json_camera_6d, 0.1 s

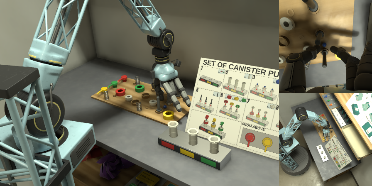R 112 24 1456, 10 88 47, 59 32 -74, 27, tips 0 -26 176, 30 119 162, 0 24 178, -30 125 157. Camera 1637, -10 -87 -48
{"arm": {"position": [0.112, 0.024, 1.456], "rotation": [0.800, -0.351, 0.487, 0.591, 0.323, -0.739], "gripper": 0.027, "thumb": [0.000, -0.026, 0.176], "index": [0.030, 0.119, 0.162], "middle": [0.000, 0.024, 0.178], "ring": [-0.030, 0.125, 0.157]}}

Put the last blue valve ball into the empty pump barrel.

{"arm": {"position": [0.113, 0.026, 1.457], "rotation": [0.799, -0.352, 0.487, 0.592, 0.323, -0.739], "gripper": 0.027, "thumb": [0.000, -0.026, 0.176], "index": [0.030, 0.123, 0.158], "middle": [0.000, 0.025, 0.178], "ring": [-0.030, 0.125, 0.157]}}
